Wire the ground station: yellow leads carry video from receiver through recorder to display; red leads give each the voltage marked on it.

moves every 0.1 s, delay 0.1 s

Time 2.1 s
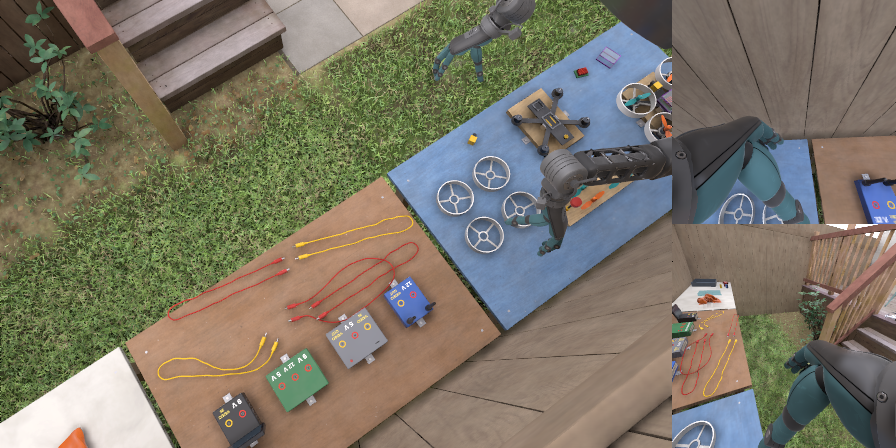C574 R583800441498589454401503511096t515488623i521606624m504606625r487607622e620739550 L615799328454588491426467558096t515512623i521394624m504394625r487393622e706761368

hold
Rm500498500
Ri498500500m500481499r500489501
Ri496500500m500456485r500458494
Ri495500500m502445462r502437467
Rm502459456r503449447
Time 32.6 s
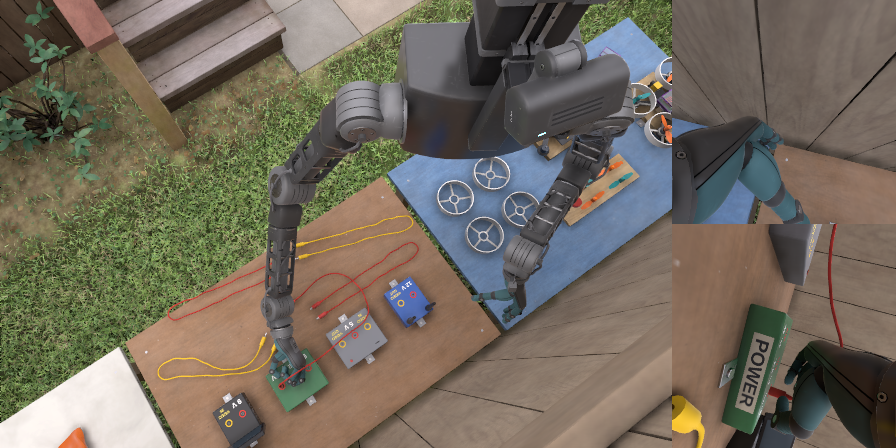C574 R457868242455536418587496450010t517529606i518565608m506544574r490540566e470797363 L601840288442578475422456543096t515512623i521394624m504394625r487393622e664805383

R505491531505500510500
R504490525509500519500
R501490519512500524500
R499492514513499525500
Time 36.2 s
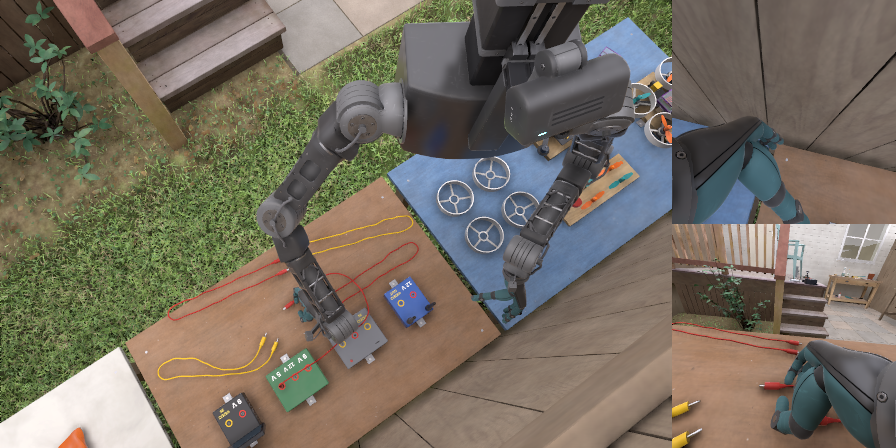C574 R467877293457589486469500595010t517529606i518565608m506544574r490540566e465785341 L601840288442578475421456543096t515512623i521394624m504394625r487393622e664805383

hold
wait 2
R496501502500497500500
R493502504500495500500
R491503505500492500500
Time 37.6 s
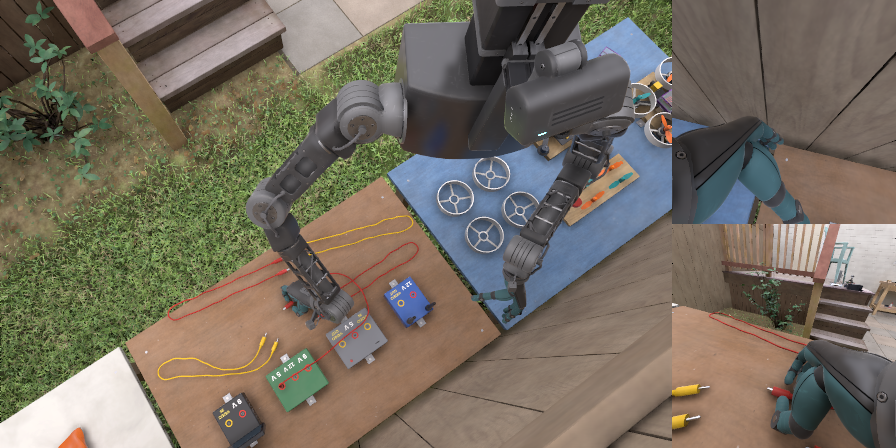C574 R461881296463589473440500580010t517529606i518565608m506544574r490540566e459782346 L601840288442578475422456543096t515512623i521394624m504394625r487393622e665804383

R499509500
R500506500
R500503500
hold
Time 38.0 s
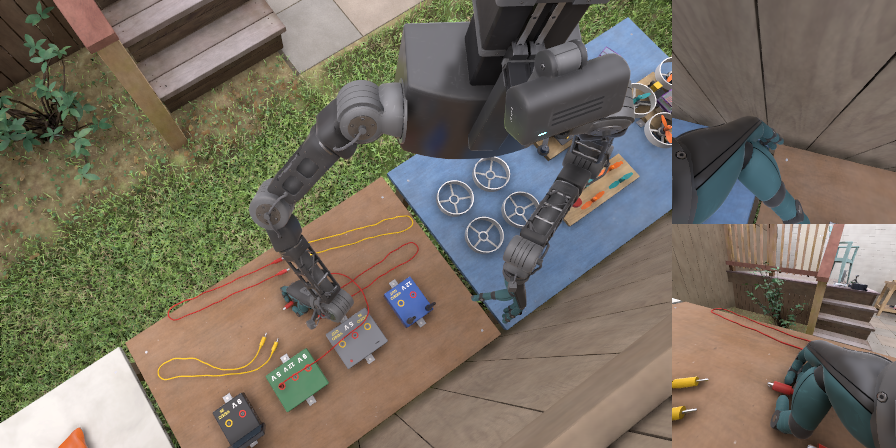C574 R460884296464589472439500579010t518530606i518565608m506544574r490540566e460783346 L601840288442578475421456543096t515512623i521394624m504394625r487393622e664804383

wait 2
R499502501t500504501i501495500
R498502502
R498502503i500495500
Ri500495500
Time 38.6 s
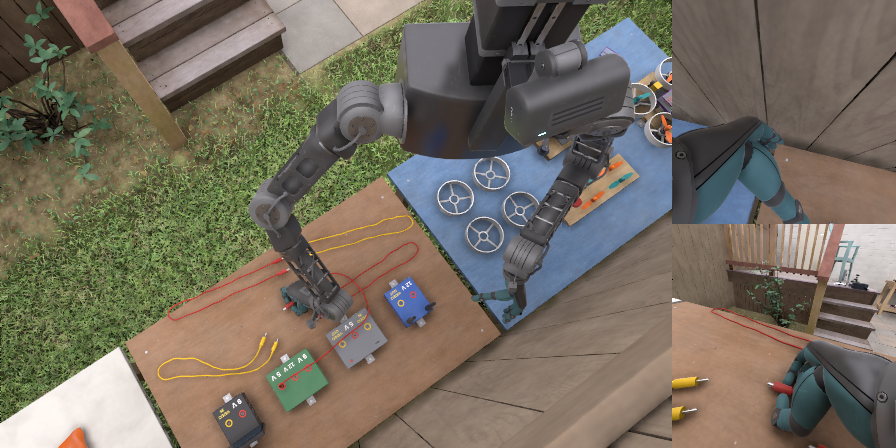C574 R460884296464589472439500579006t518532606i518562608m506544574r490540566e460783346 L601840288442578475421456543096t515512623i521394624m504394625r487393622e664804383

R499502503t499502500i500495500
Rt499498500i501495500
Rt499499499i500499499
Rt499503498i500498498m500500497r500500498
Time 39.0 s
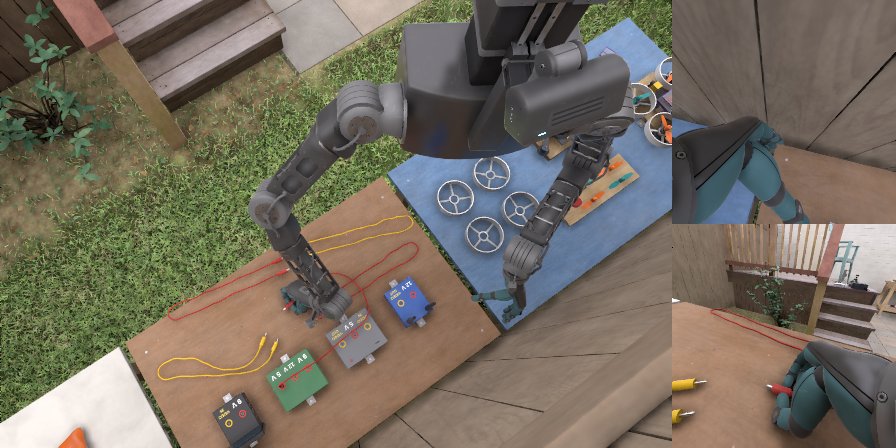C574 R460884297464589472439500579003t519532606i519556608m506544574r490540566e460783346 L601840288442578475422456543096t515512623i521394624m504394625r487393622e664804383

Ri500499499r500500497
Rt499504499i500498499m500500497
Ri501497499m500500497r500500497
Rt500505498i501494498m500500497r500500497
R501498501t501514493i503486492m500500497
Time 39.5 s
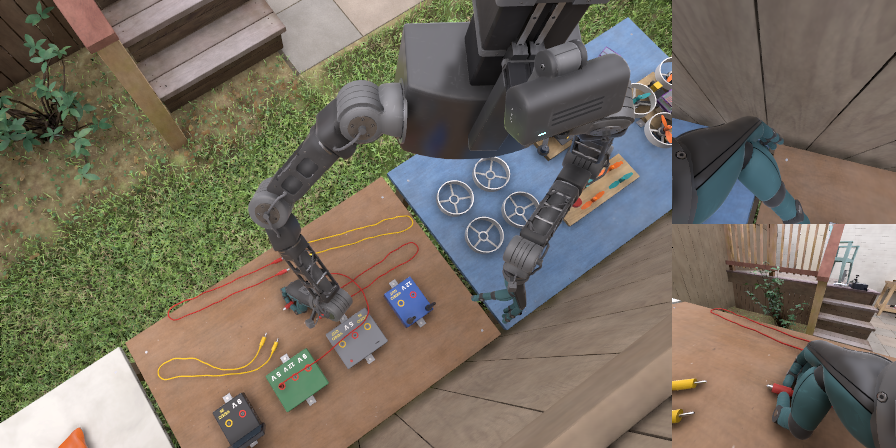C574 R460884297464589472439500579001t518534605i519557607m506544570r490540563e460783346 L601840288442578475421456543096t515512623i521394624m504394625r487393622e664804383

R501493501t503523486i505479485m500500497r500501498
R500488500t503525483i505478483m500500497r500501497
R500484500499501500500t503522486i505480486m500500497
R502481500496502499500t502518490i504483489m500500497r500501497
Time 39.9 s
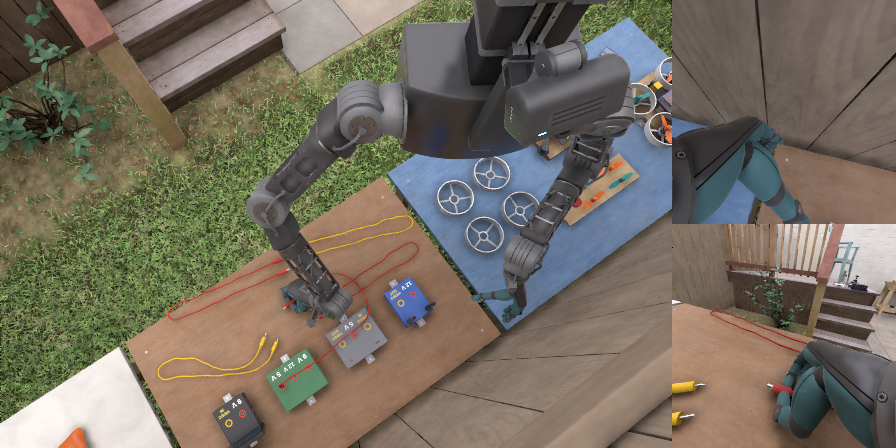C574 R460882297464589472439500579000t518536605i519556607m506544566r490541559e458782347 L601840288442578475421456543096t515512623i521394624m504394625r487393622e665805383

R504479500491503497500t501513493i503486492m500500497
R505478500486505496500i503487492m500501498r500501498
R506479501482507494500r500501499
R509480500478509492500
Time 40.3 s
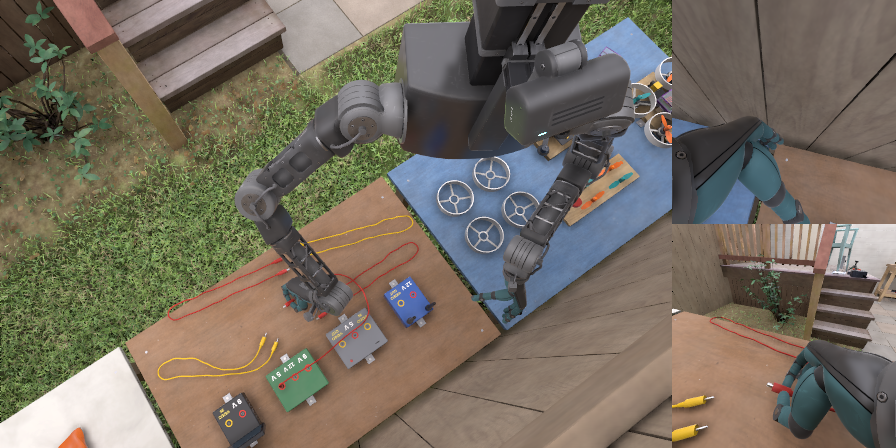C574 R461873297465586463442512581000t518536606i519556608m506544563r490542556e452777350 L601840288442578475422456543096t515512623i521394624m504394625r487393622e665804383

R511481500476510491500
R512483500476511489500
R513486500477512488500
R513488499477513486500
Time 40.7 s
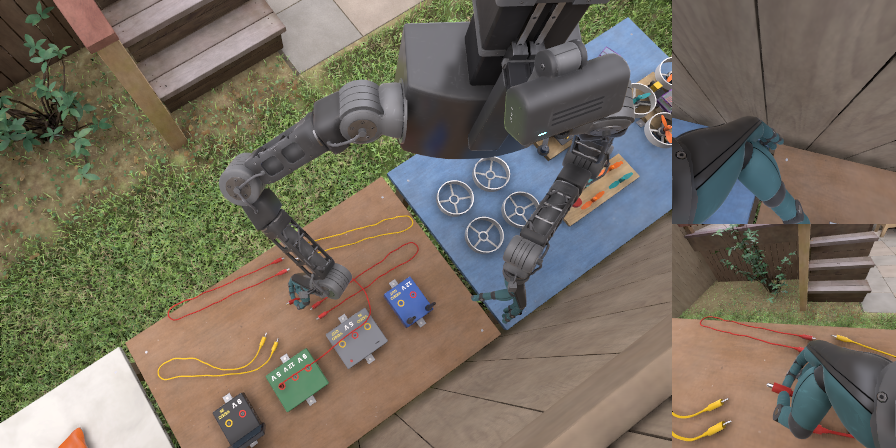C574 R466864296469574440458546578000t518536606i519556608m506545562r490543556e444769358 L601840288442578475422456543096t515512623i521394624m504394625r487393622e665804383

R514489499478513485500
R514490499479513484500
R514491499480513483500
R514492499481513482500
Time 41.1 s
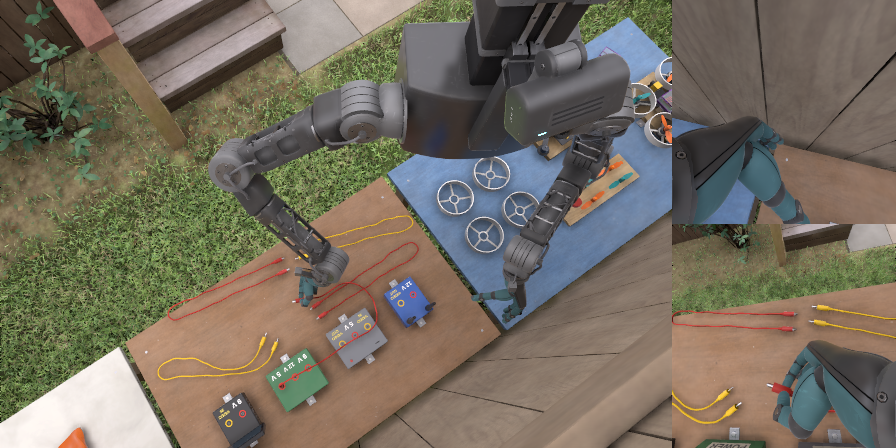C574 R472859294470558424485575564000t518536606i519556608m506545562r490543556e440764364 L601840288442578475422456543096t515512623i521394624m504394625r487393622e665804383

R514493499482513481500
R515494499484513479500
R515495498485512478500
R515495497486512478500
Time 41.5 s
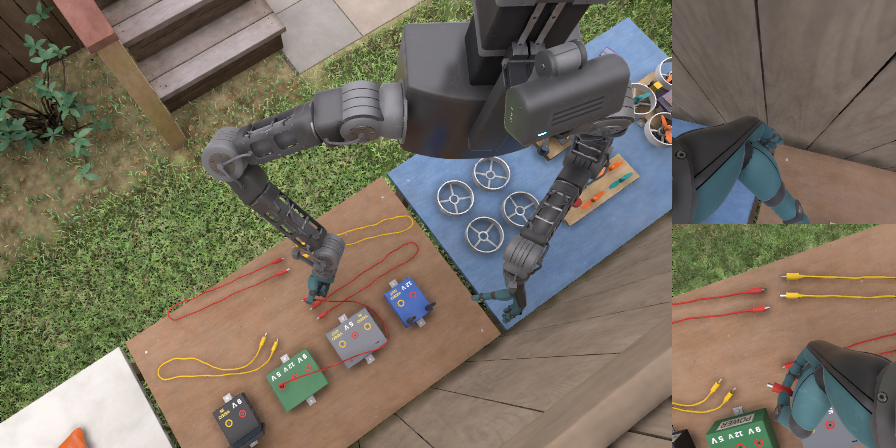C574 R478855294468545417519589541000t518536606i519556608m506545562r490543556e437759369 L601840288442578475422456543096t515512623i521394624m504394625r487393622e665804383

R515496498487512477500t502513493
R516497497488512476500
R516497497489511475500t502514492i503485491
R516498495490510474500t502513493i503487492
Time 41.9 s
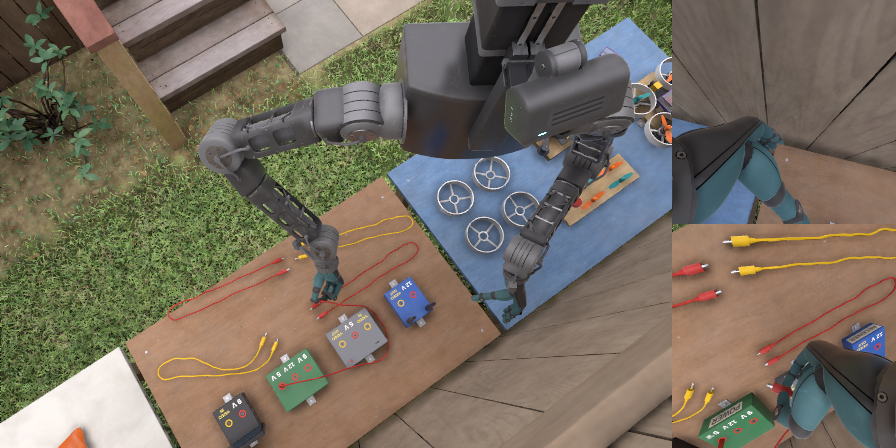C574 R485853292468539414553583518000t518536606i519556608m506545562r490543556e436756372 L601840288442578475422456543096t515512623i521394624m504394625r487393622e665804383

R516498494491509473500e503510520
R517499493492508472500t501514492i503486491e507517526
R517500493493507472500
R517501490494506472500
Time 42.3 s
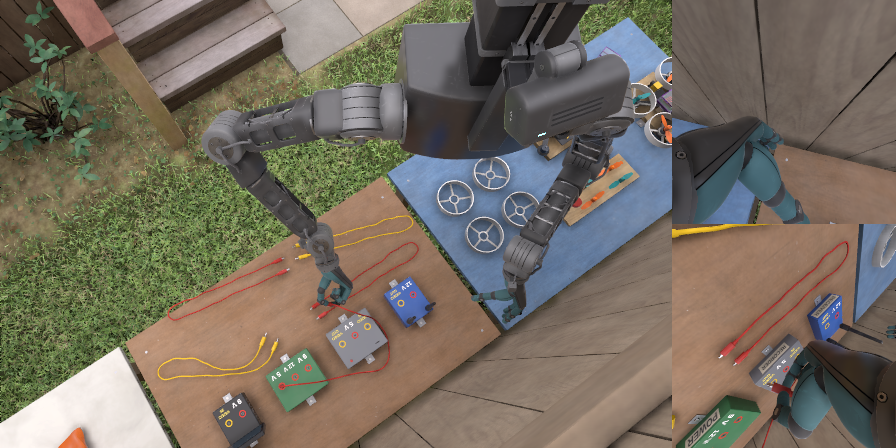C574 R492852290472540413582557499000t519536606i519556608m506545563r490543556e437760380 L601840288442578475421456543096t515512623i521394624m504394625r487393622e664805383

R517503488496505472500t502514492
R517505485497504472500
R518507481497503474500t502513493i503487492
R519508477498501480500
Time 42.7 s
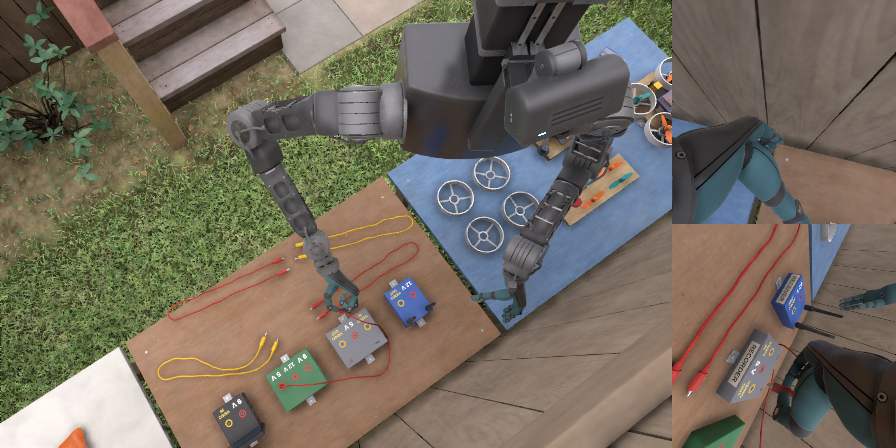C574 R499854285482544412598519489000t519536606i519556608m506545563r490543556e450777396 L601840288442578475421456543096t515512623i521394624m504394625r487393622e664805383

R519509475499500487500
R514508476499500494500
R511508481
R508506487
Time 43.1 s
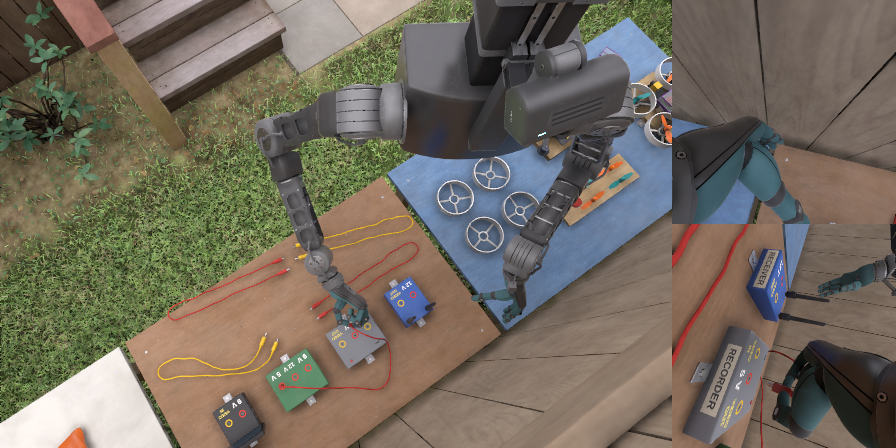C574 R507858275490545411599498488000t519536606i519556608m506545563r490543556e462790394 L601840288442578475421456543096t515512623i521394624m504394625r487393622e664805383

R505504491
R502502494
R501502497
R501501498
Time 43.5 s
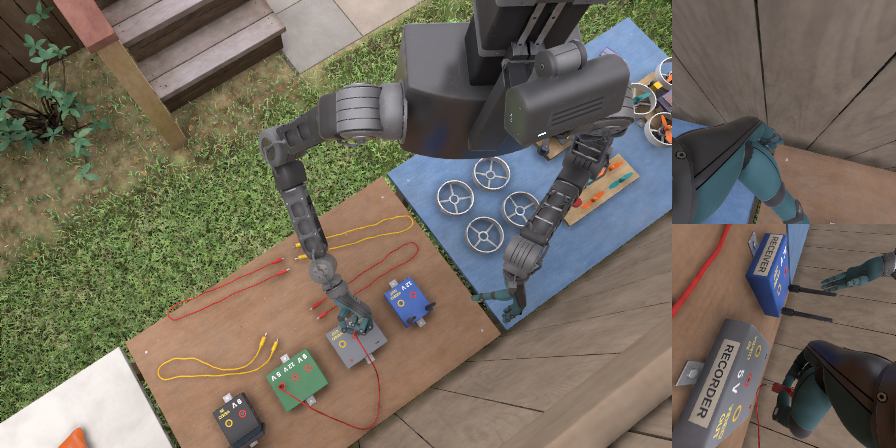C574 R509860271490545411599498488000t519536606i519556608m506545563r490543556e464793389 L601840288442578475421456543096t515512623i521394624m504394625r487393622e664805383

hold
hold
hold
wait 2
R500503500499500500500
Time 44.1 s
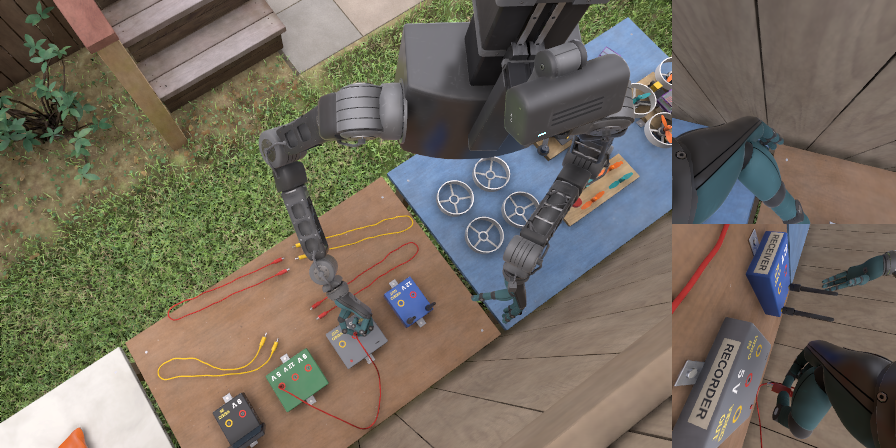C574 R509860271490545411599498488000t519536606i519556608m506545563r490543556e464793389 L601840288442578475421456543096t515512623i521394624m504394625r487393622e664805383

R500506500498500501500
R500508500497500502500
R500508500496500503500
R500508500496500503500
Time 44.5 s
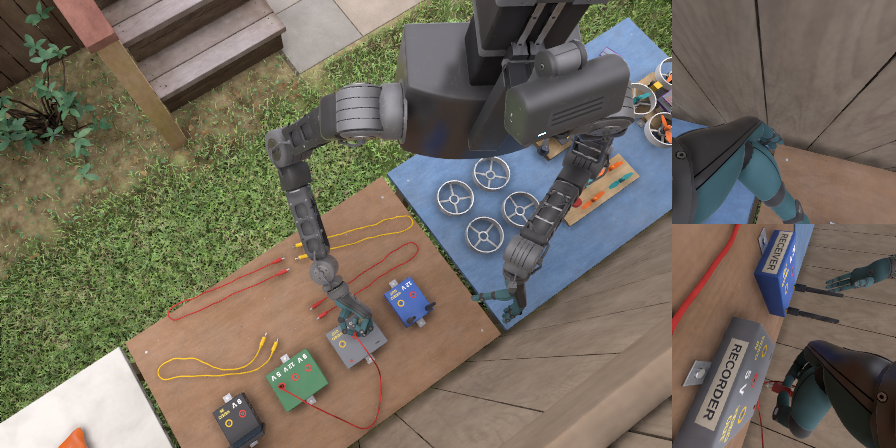C574 R509862270490543410599499488000t519536606i519556608m506545563r490543556e468795390 L601840288442578475421456543096t515512623i521394624m504394625r487393622e664805383

R500508501496500502500
R500506501497500501500
R500505501498500501500
hold
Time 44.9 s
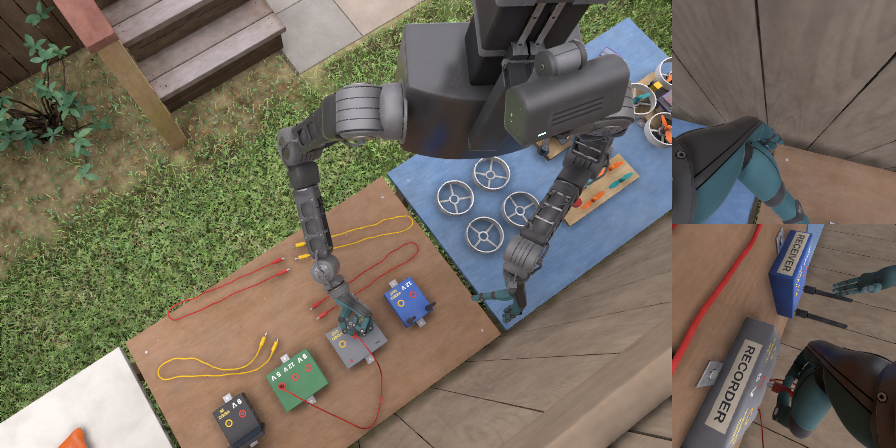C574 R509865271489537408599501488000t519536606i519556608m506545563r490543556e474799392 L601840288442578475421456543096t515512623i521394624m504394625r487393622e664805383

hold
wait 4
R500501500
R500502500
R501503500
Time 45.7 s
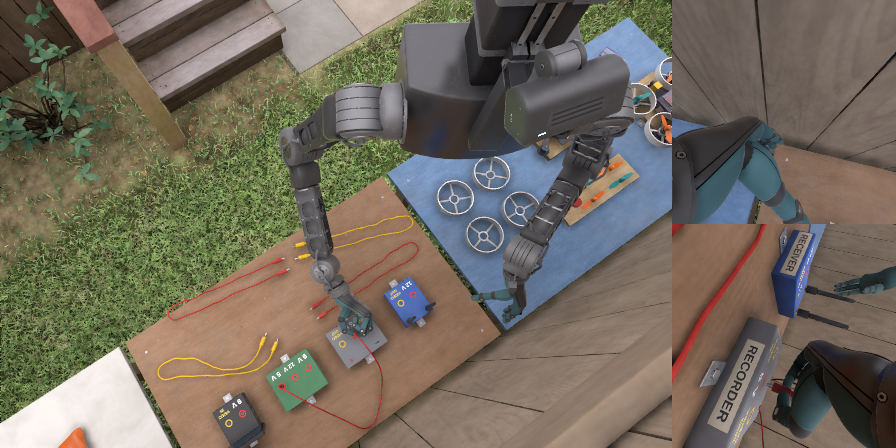C574 R509866271488536408599502488000t519536606i519556608m506545563r490543556e475799392 L601840288442578475421456543096t515512623i521394624m504394625r487393622e664805383

R501503500
R500504500
hold
R499503500
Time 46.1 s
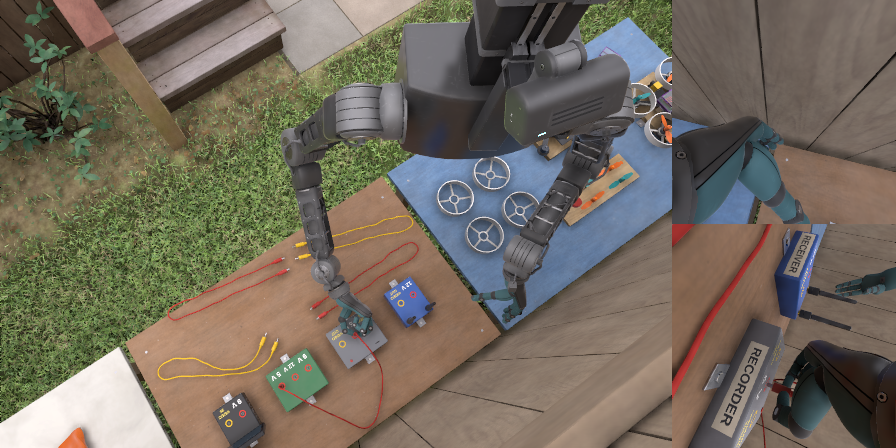C574 R510867271489536408599502488000t519536606i519556608m506545563r490543556e477800392 L601840288442578475421456543096t515512623i521394624m504394625r487393622e664805383

Rt502516492i504484490
Rt502518489i504482487
Rt503521487i505479485
Rt503523485i506477482
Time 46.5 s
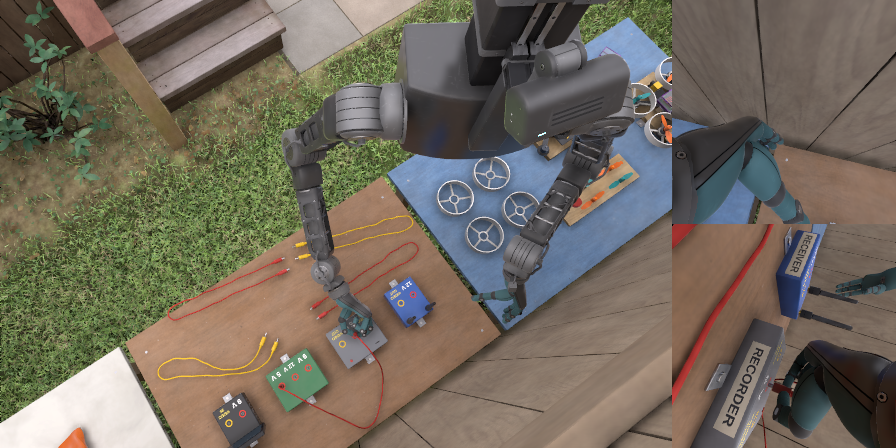C574 R509867271489536408599501488000t519536606i519556608m506545563r490543556e477800392 L601840288442578475421456543096t515512623i521394624m504394625r487393622e664805383

Rt503526483i506476480
Rt504527481i507475478
hold
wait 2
R500502500
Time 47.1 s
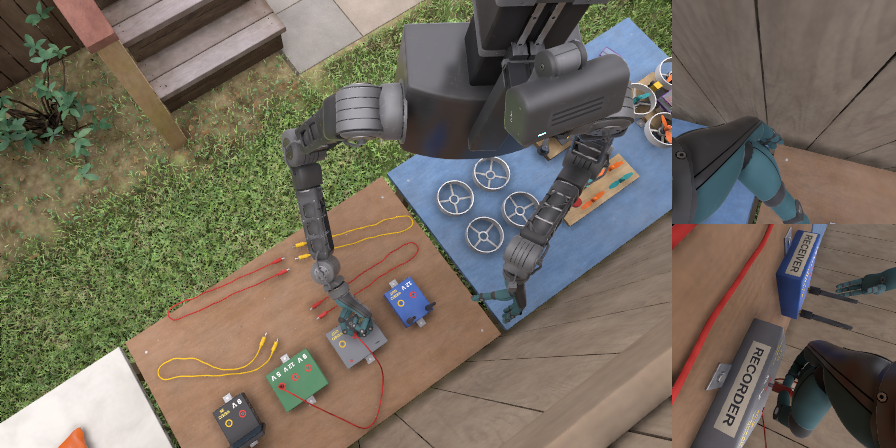C574 R509867271488536408599501488000t519536606i519556608m506545563r490543556e477800392 L601840288442578475421456543096t515512623i521394624m504394625r487393622e664805383

R500504501
R500506502
R499508504
R499509505
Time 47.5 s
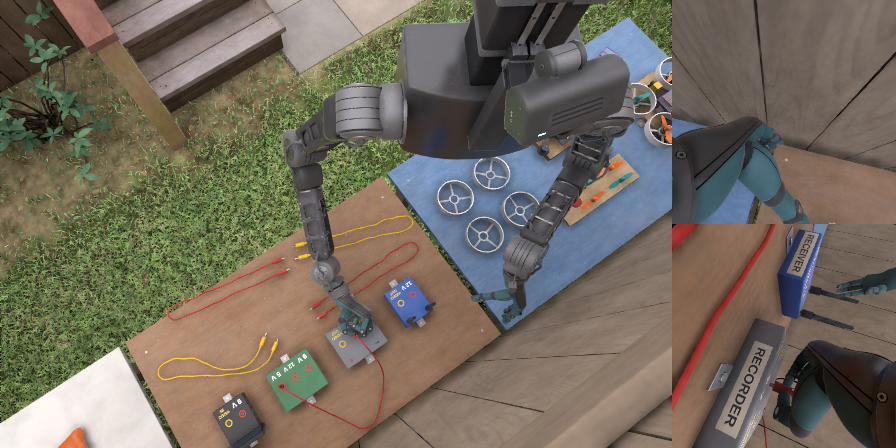C574 R509868270489536407599501488000t518536606i519557608m506545563r490543556e477800392 L601839288442578475421456543096t515512623i521394624m504394625r487393622e664805383

R499509505
R498510506
R498510506
R498510506
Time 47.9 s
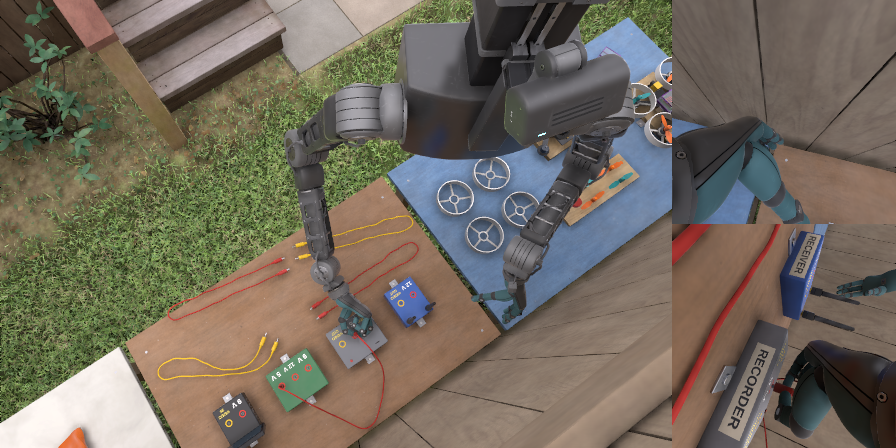C574 R509869271489536407599501489000t517537605i518557608m506545563r490543556e479801392 L601839288442578475421456543096t515512623i521394624m504394625r487393622e664805383

R498510506
R498511506
Rt505525480i507474478
hold
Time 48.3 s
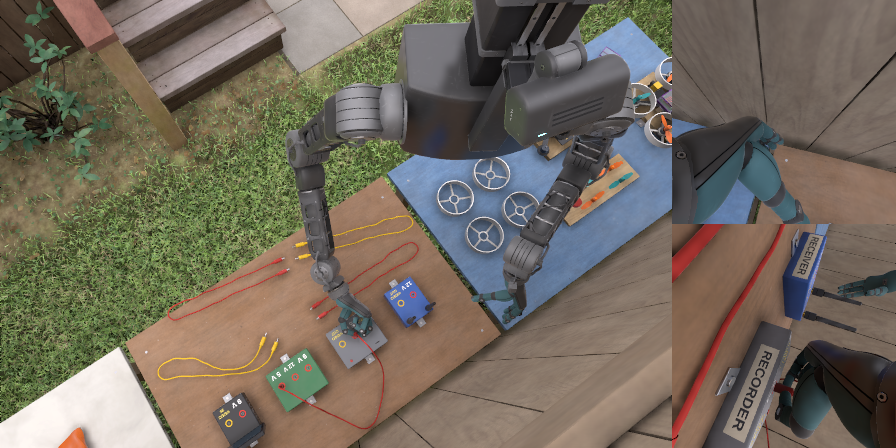C574 R509870271489536407599501488000t517537606i518557608m506545563r490543556e479801392 L601839288442578475421456543096t515512623i521394624m504394625r487393622e664805383

hold
R498507505
hold
R499508505
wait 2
R498509505
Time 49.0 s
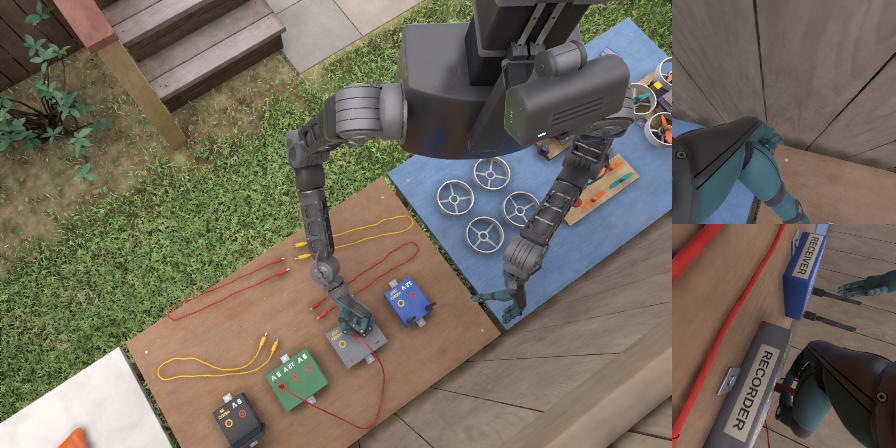C574 R509870271489536407599501488000t516538605i518557608m506545563r490543556e479801392 L601839288442578475422456543096t515512623i521394624m504394625r487393622e664805383

hold
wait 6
R499506504
R500503502
R500501501
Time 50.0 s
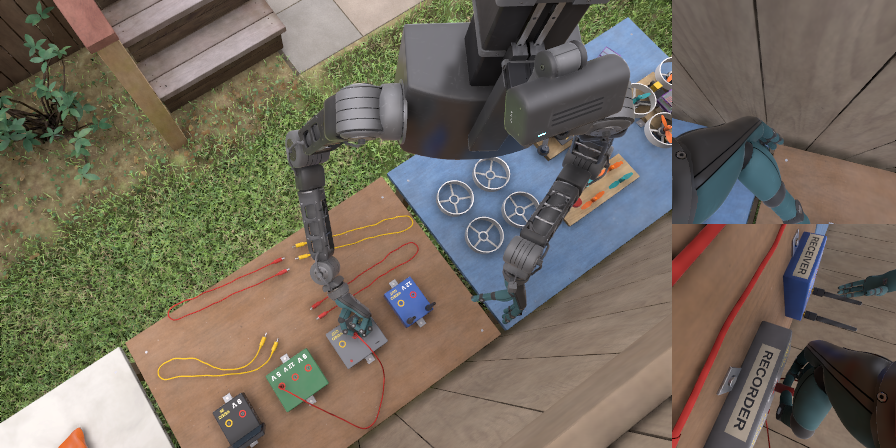C574 R509870271489536407599501488000t516538605i518558608m506545563r490543556e479801392 L601839288442578475421456543096t515512623i521394624m504394625r487393622e664805383

R500500500
R500500500
R500499500
Rt504524482i506474480
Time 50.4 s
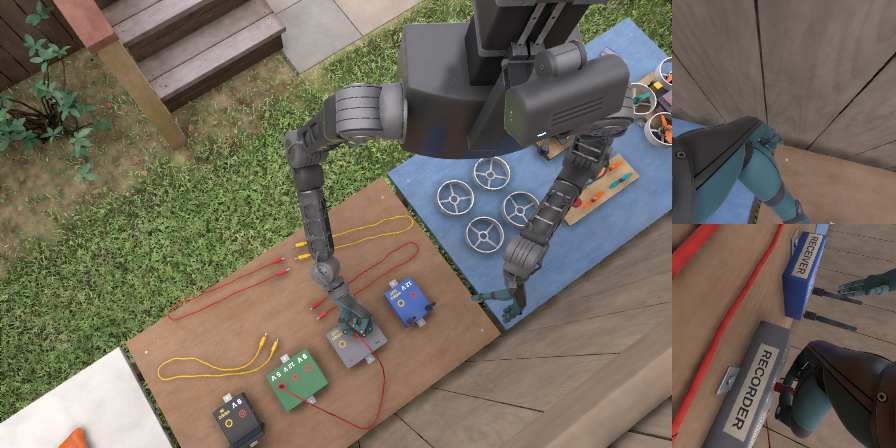C574 R509870271489536408599501488000t517538605i518557608m506545563r490543556e478801391 L601840288442578475421456543096t515512623i521394624m504394625r487393622e664805383

Rt503520486i505477484m500501499r500501499
Rt502516489i504481488m500501498
Rt502512492i503485491
Rt502511493i503486492m500500499
Rm500500501
Rt501509495i502489494
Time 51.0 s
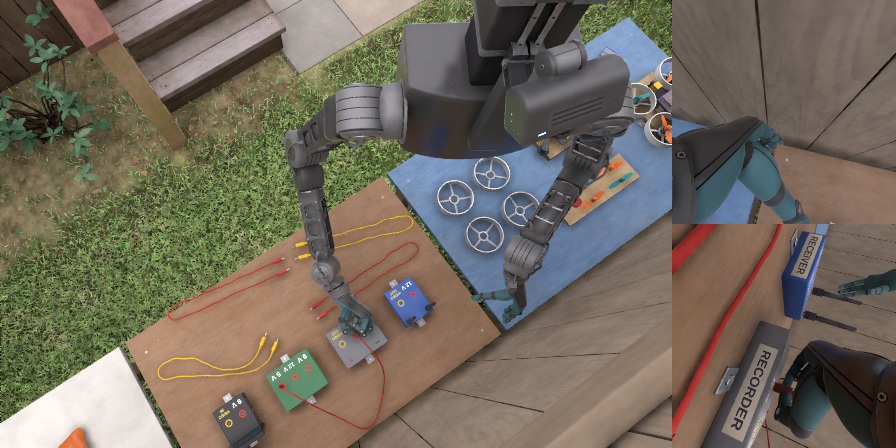C574 R509870271488536408599502488000t517536605i518557608m506546561r490544555e478801391 L601839288442578475421456543096t515512623i521394624m504394625r487393622e664805383

Rt500504498i501496498m500500501
Rt500499500i500501500m500500499
Rt500497500i500503500
Rt500495501i500505500
Rt500493501i499507499m500499505r500498504
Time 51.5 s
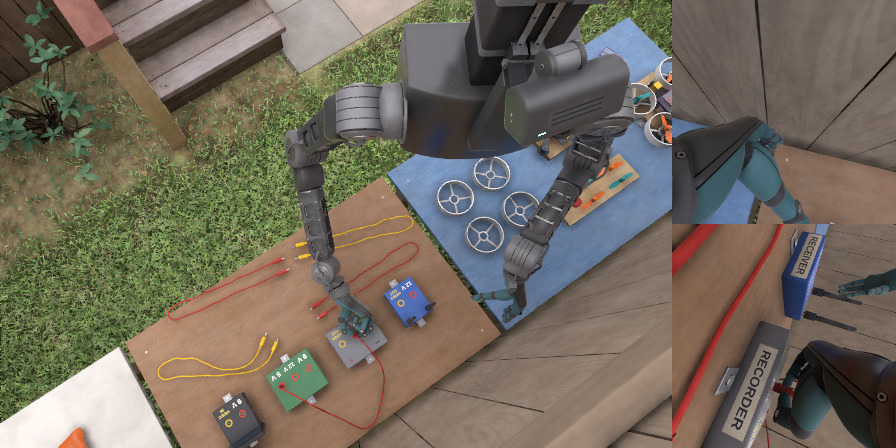C574 R509870271488536408599502488004t517534606i518559608m506546561r490544555e478801392 L601840288442578475421456543096t515512623i521394624m504394625r487393622e664805383

Rt500496500m500498507r500497507
Rt500499500i499502500m500499506r500499506
Rm500499507r500499506
Rm500500506r500499505
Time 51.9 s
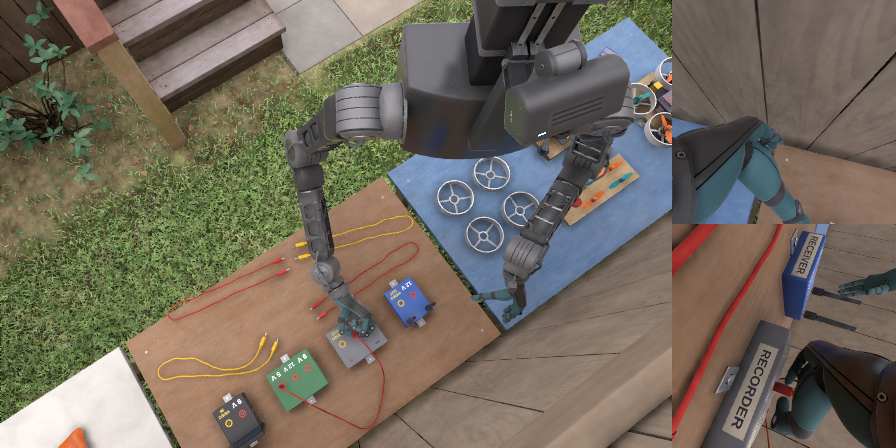C574 R509870271488536408599502488011t517529606i517565608m506544567r490542561e478801391 L601840288442578475421456543096t515512623i521394624m504394625r487393622e664805383

Rm500500506
R500500503
R499499506
R499498512
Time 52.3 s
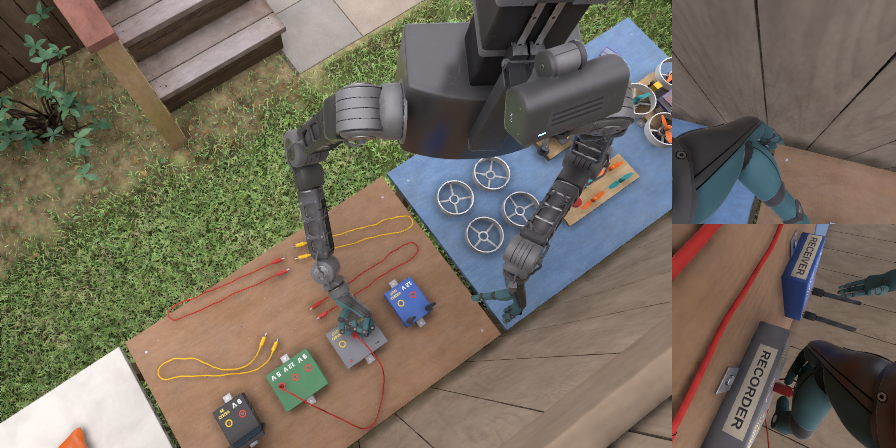C574 R509870271488536408599502488010t517529606i517565608m507544574r490540566e478801392 L601840288442578475421456543096t515512623i521394624m504394625r487393622e664805383

R498497518
R497495527500500501500
R496492533500500503500
R494489531501500513500
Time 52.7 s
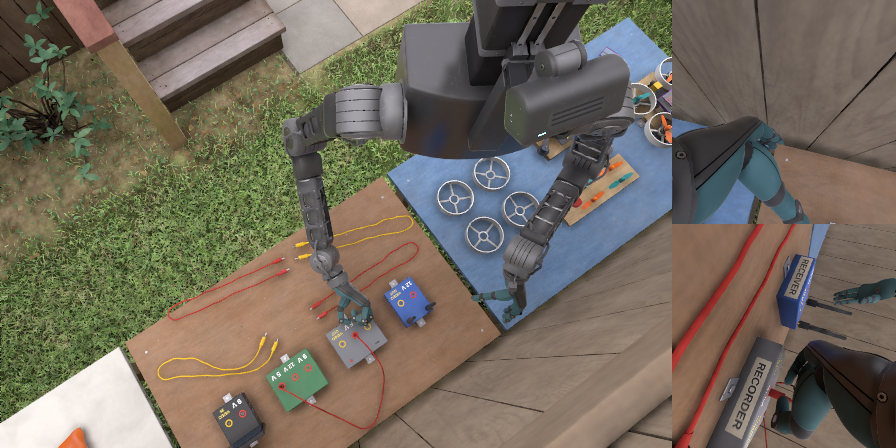C574 R508868280488536408599503488010t517529606i517565608m507544574r490540566e477798399 L601840288442578475422456543096t515512623i521394624m504394625r487393622e664805383

R494489524502500523500
R495489515502499528500
R497490510503498529500
R496492507505496530500e440462442
